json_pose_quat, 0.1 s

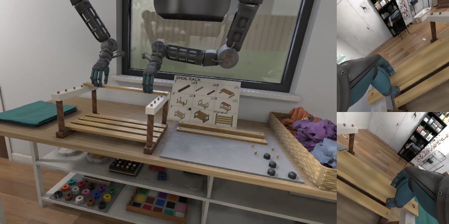R 50 -422 222, 1 0 -100, 100 -1 1, 35, tips 15 21 124, 20 71 125, 4 71 125, -13 71 121. L 52 -171 222, 1 0 -100, -100 1 -1, 35, tips 15 -21 124, 21 -71 125, 4 -71 125, -12 -71 122. Base. Camera 988 116 426, -94 -17 -31, -21 98 8
{"right": {"position": [0.050, -0.422, 0.222], "rotation": [0.003, 0.709, 0.705, 0.006], "gripper": 0.035, "thumb": [0.015, 0.021, 0.124], "index": [0.020, 0.071, 0.125], "middle": [0.004, 0.071, 0.125], "ring": [-0.013, 0.071, 0.121]}, "left": {"position": [0.052, -0.171, 0.222], "rotation": [0.004, -0.702, 0.712, -0.003], "gripper": 0.035, "thumb": [0.015, -0.021, 0.124], "index": [0.021, -0.071, 0.125], "middle": [0.004, -0.071, 0.125], "ring": [-0.012, -0.071, 0.122]}, "base": [0.000, 0.000, 0.000]}

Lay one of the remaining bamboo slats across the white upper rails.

{"right": {"position": [0.050, -0.422, 0.219], "rotation": [0.004, 0.711, 0.703, 0.006], "gripper": 0.020, "thumb": [0.018, 0.044, 0.118], "index": [0.020, 0.058, 0.122], "middle": [0.004, 0.065, 0.123], "ring": [-0.013, 0.068, 0.121]}, "left": {"position": [0.053, -0.171, 0.220], "gripper": 0.020, "thumb": [0.016, -0.044, 0.118], "index": [0.020, -0.058, 0.122], "middle": [0.004, -0.066, 0.124], "ring": [-0.013, -0.067, 0.121]}}
